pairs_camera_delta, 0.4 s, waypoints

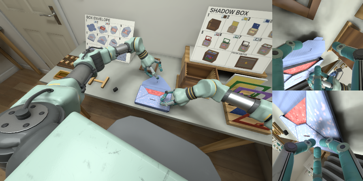R 158 67 619, -66 32 68, 17 94 -29, 11, tips 0 -14 146, 11 7 147, -12 6 147. L 139 -113 731, 59 67 46, 71 -70 11, 75, tips 0 45 147, 41 -22 146, -39 -22 147. Base. Head 29 53. Camera 582, 0 -59 -80

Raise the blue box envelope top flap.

R: position x=+1 y=+2 z=+3 rotation rx=+0.1 ry=+0.1 rz=+0.0 grip=+10 thumb thumb_x=+0 thumb_y=+0 thumb_z=+0 index index_x=+15 index_y=+4 index_z=+5 middle middle_x=+0 middle_y=+0 middle_z=+0 | L: position x=-9 y=-10 z=-43 rotation rx=-4.5 ry=+6.1 rz=-8.3 grip=-1 thumb thumb_x=+0 thumb_y=+0 thumb_z=+0 index index_x=-4 index_y=-1 index_z=+0 middle middle_x=+0 middle_y=+0 middle_z=+0 | base forward=+0 left=+0 turn_left=+0.0 | head pan=-0.6 tilt=-0.1
